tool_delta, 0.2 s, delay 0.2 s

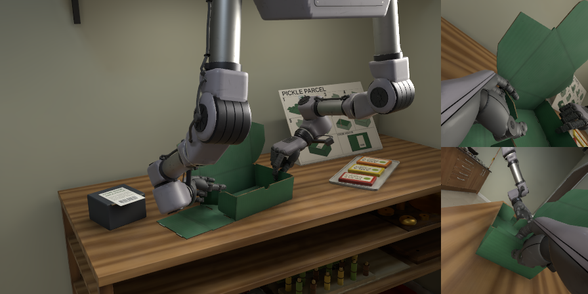R 177 473 1321, -29 94 -18, -80 -34 -49, 0, tips 14 56 120, 23 72 125, 5 45 61, -12 43 56, -28 40 51. L -25 453 1211, 83 22 51, 54 -10 -84, 28, tips 15 -17 124, 23 -76 125, 5 -43 74, -11 -40 66, -27 -38 60. Base. Camera 525, -1 27 96, 100 3 0

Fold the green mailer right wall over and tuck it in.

R501499505506501500500t506521487i497467486m500499503r500500500l500500500 L500500499500500500501t500500501i500500500m500499500r500500500l500500500 B500500500
